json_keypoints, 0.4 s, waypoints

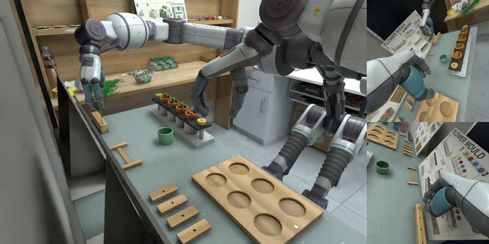R 798 -437 109, 1 0 -100, 58 81 0, 0, tips 22 46 152, 34 68 154, 9 64 153. L 625 -27 176, 1 -1 -100, -64 77 -1, 49, tips 21 -23 153, 34 -93 154, 9 -93 154. Camera 1020 336 408, -55 -71 -45, -79 62 -2
{"right": {"points": [797.5, -437.0, 228.9, 792.4, -445.4, 108.9, 804.0, -429.1, 108.9], "thumb": [21.7, 45.9, 152.3], "index": [33.7, 68.2, 154.4], "middle": [8.7, 63.7, 153.5]}, "left": {"points": [623.9, -26.4, 296.1, 602.8, -0.5, 175.8, 646.8, -53.9, 176.5], "thumb": [21.1, -23.4, 152.9], "index": [33.6, -93.0, 154.4], "middle": [9.2, -92.9, 154.2]}}

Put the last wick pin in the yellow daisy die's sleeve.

{"right": {"points": [779.3, -418.3, 302.2, 773.5, -426.7, 182.3, 785.8, -411.0, 182.2], "thumb": [21.7, 49.9, 151.8], "index": [32.7, 64.3, 153.4], "middle": [8.6, 63.0, 153.6]}, "left": {"points": [623.7, -26.3, 296.2, 602.8, -0.5, 175.8, 646.6, -53.7, 176.6], "thumb": [21.3, -23.4, 153.0], "index": [33.6, -93.1, 154.4], "middle": [9.2, -92.9, 154.1]}}
